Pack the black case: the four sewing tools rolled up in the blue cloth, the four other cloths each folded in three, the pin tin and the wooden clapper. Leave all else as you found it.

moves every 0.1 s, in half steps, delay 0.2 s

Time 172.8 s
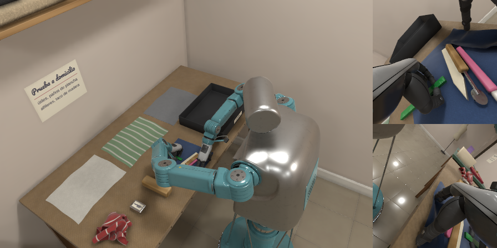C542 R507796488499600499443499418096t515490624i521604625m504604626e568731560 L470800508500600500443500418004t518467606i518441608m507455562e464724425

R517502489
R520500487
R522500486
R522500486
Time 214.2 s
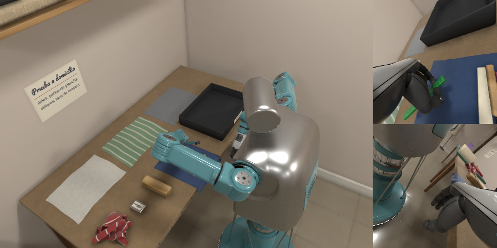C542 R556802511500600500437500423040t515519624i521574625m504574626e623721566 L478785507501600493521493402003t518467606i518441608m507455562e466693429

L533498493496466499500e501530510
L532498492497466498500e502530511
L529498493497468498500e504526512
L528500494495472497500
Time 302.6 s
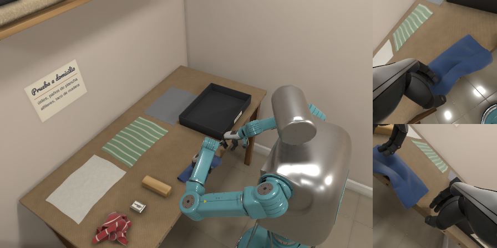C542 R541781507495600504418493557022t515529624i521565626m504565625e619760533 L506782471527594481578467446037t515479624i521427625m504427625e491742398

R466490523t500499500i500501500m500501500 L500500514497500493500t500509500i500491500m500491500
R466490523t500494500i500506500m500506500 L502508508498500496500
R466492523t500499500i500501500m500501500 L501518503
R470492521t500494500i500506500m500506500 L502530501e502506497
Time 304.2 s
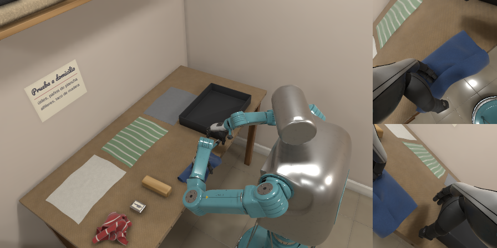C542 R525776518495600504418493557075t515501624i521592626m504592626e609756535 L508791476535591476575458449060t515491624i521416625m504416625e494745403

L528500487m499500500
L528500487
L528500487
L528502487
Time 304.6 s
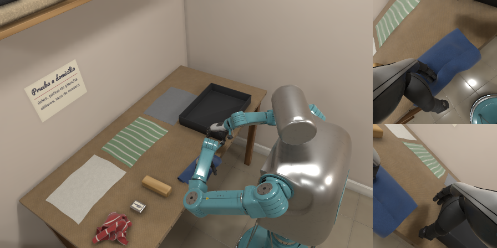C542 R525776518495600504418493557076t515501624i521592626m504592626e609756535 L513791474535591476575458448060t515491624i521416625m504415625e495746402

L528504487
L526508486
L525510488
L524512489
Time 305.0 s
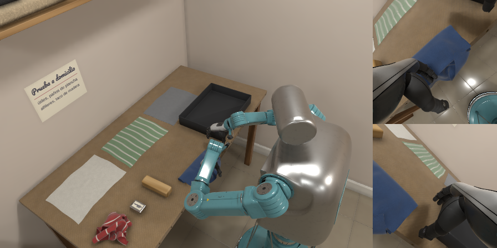C542 R525776518495600504418493557076t515501624i521592626m504592626e609756535 L518791471535591476575458448060t515491624i521416625m504415625e495748401

L520514492
L512520493
L507526497
L504532498e502508494
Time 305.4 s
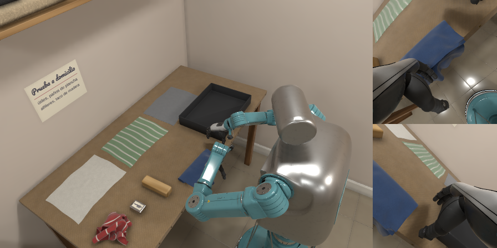C542 R525776518495600504418493557076t515501624i521592626m504592626e609756535 L523794469535591476574458448060t515491624i521416625m504415625e497751400

L504534498
L502528497
L504526493m501498500
L513526484
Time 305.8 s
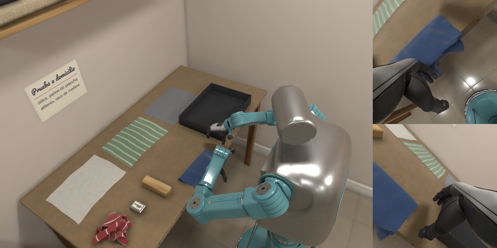C542 R525776518495600504418493557076t515501624i521592626m504592626e609756535 L525799468534591476575458448059t515491624i521416625m504417625e498752399

L519516479m501497500
L525502476m500499500
L525498476
L514500486
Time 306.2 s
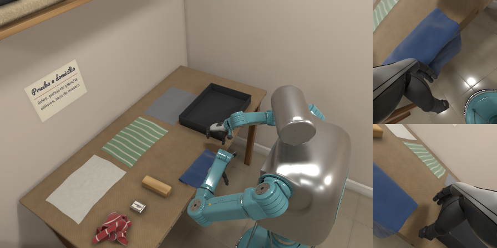C542 R525777519495600504418493557076t515501624i521592626m504592626e609756535 L527803466534591476575458448060t515491624i521416625m504415625e499755397

L506500494
hold
hold
hold
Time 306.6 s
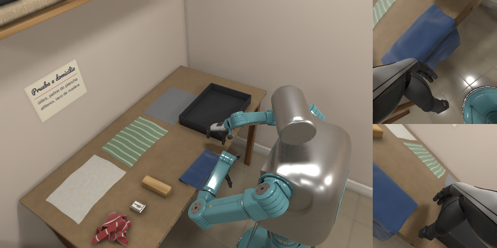C542 R525776518495600504418493557076t515501624i521592626m504592626e609756535 L530803462535591476575458448060t515491624i521416625m504415625e499756396

hold
hold
hold
hold
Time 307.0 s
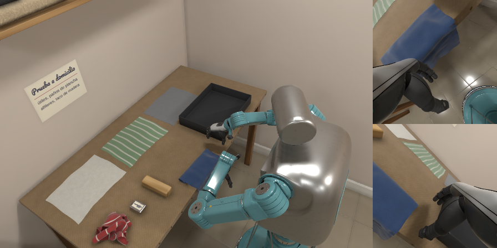C542 R525776518495600504418493557076t515501624i521592626m504592626e609756535 L531803462535591476574458449060t515491624i521416625m504415625e499756396

hold
hold
hold
hold
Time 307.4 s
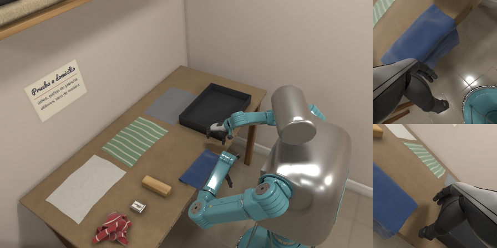C542 R525776518495600504418493557076t515501624i521592626m504592626e609756535 L531803462535591476574458448060t515491624i521416625m504415625e499756396

hold
hold
hold
hold
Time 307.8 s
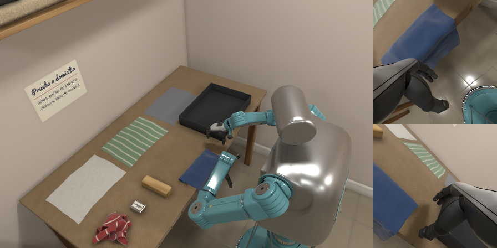C542 R525776518495600504418493557076t515501624i521592626m504592626e609756535 L531803462535591476574458448060t515491624i521416625m504415625e499756396

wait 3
L494484494503500502500
L489468488504500505500
R500500500 L485456483504500508500
L482452481506500509500
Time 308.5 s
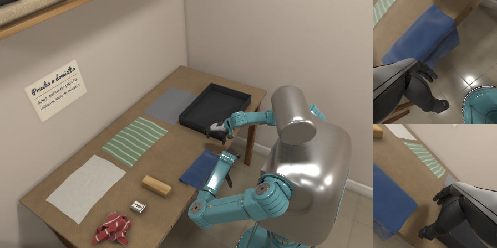C542 R525777519495600504418493557076t515501624i521592626m504592626e609756535 L530802462534591477575458448060t515491624i521416625m504415625e499756395

L482452483507500512500e479474488
L483458486507500512500t500501500i500499500e476466493
L482462495508500510500e480470494
L476468503511500509500t500502500i500498500m500499500e485478490
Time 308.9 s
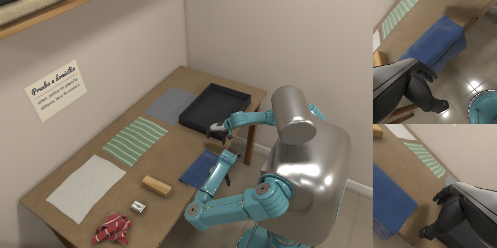C542 R525776518495600504418493557076t515501624i521592626m504592626e609756535 L526792458528594481577466446060t515491624i521416625m504415625e495751392

L471470512515498510500
L463472516518498509500t500502500i500498500m500498500
L455472521521500509500
L451476523523500508500t500502500m500498500
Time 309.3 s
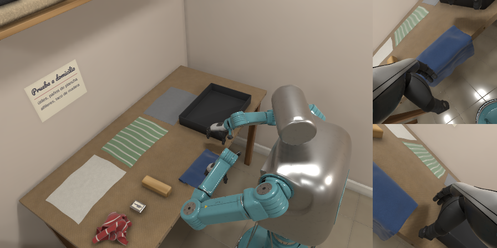C542 R525777519495600504418493557076t515501624i521592626m504592626e609756535 L521785459521597489580477444063t515492624i521414625m504415625e491746390

L450478525524498507500i500499500m500498500
L452484526523496505500t500502500i500498500m500498500
R496502495498500503500 L455488525520496506500
R489504491495500504500 L460492524518498505500t500502500i500498500m500498500
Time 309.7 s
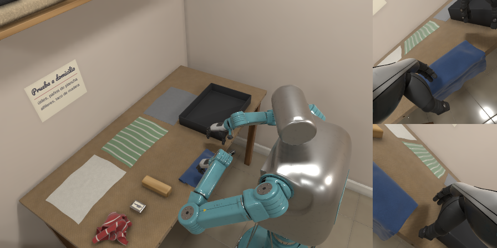C542 R525777519495600504418493557076t515501624i521592626m504592626e609756535 L511780464516599505581490442066t515494624i521413625m504412625e489744384

R482506483493498507500 L466498523516498506500e497498483
R477510477491498511500 L470504523514498504500e499500490
R471512471487498513500 L472508527515500503500e502504494
R464514467486498514500 L476512529515500503500t500501500i500499500m500499500
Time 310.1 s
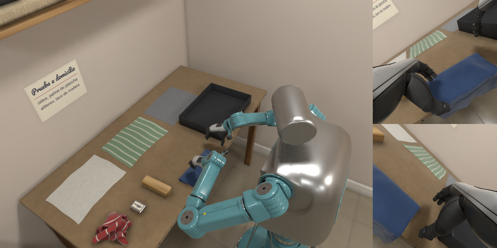C542 R523777516491600501418492556076t515501624i521592626m504592626e608757534 L502778470512598518582501443070t515496624i521410625m504410625e489743380

R461514465485498516500 L477514531512500503500
R463514466485498516500e498516482 L480512530512502503500t500501500i500499500m500499500
R466514468485498516500e497514483 L483512529511502502500
R468512469487498516500 L487514527509500501500t500501500i500499500m500499500
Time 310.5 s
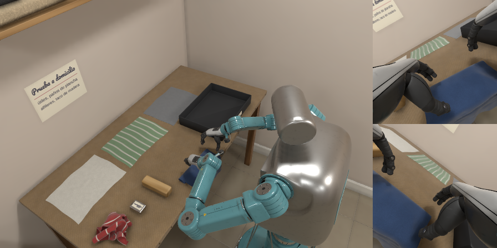C542 R515780509482598491418490556076t515501624i521592626m504592626e607761529 L497780477510596528582508444072t515497624i521410625m504409625e489745380

R473512475489498512500 L490512522509500501500
R482508481492498509500 L492506516
L494502508504500501500
R497502498
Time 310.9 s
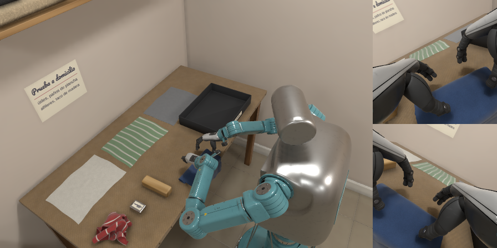C542 R508783503472594481418487556076t515501624i521592626m504592626e606765526 L494783483509594534582513444074t515497624i521409625m504409625e491747381

hold
R500500500
Rt500501500 L500502500
R500506500498500499500t500503500i500499500m500499500 L500506500
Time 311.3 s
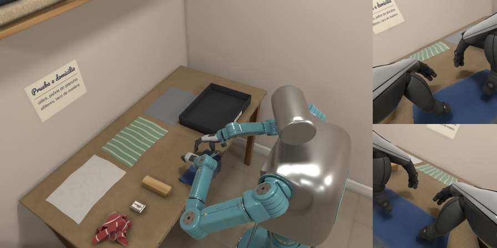C542 R507783501470593479418486556076t515501624i521592626m504592626e606765525 L493783484509593536582514444074t515497624i521409625m504408625e491748381

R499512502t500501500 L499512502499500497500m500501500
R497516501498500496500t500503500 L498518503498500496500
R499520502498500496500t501500500 L496520502498500496500t501500500i500501500
R498522503498500496500t501500500 L496522502498500496500
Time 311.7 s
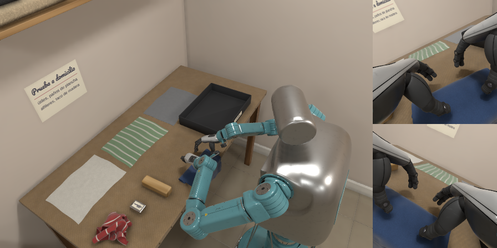C542 R507785502471593478418487556073t515503624i521591626m504591626e606765525 L493785484510593536582513444074t515497624i521409625m504409625e491748381

R498524503498500496500t500499500i500499500m500499500 L496524502498500496500t500499500
R497524501498500496500t499500500 L496524502496500495500
R497524501498500496500 L497524501i500501500m500501500
R497522501498500496500t500504500 L496522502497500498500
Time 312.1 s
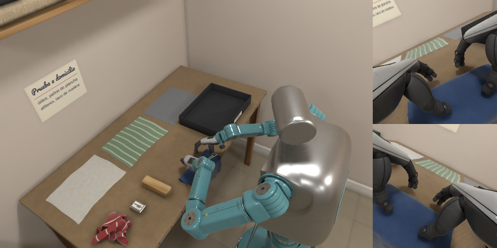C542 R506789502474594477418491556072t515503624i521590626m504591626e606766524 L492789485512593534582509444073t515497624i521409625m504409625e492749382

R497518501497500498500t500501500m500499500 L496520502498500496500t500499500m500501500
R497516501497500498500t500503500i500499500 L499516502
R499512502t500499500 L499512502498500499500e499496502
hold
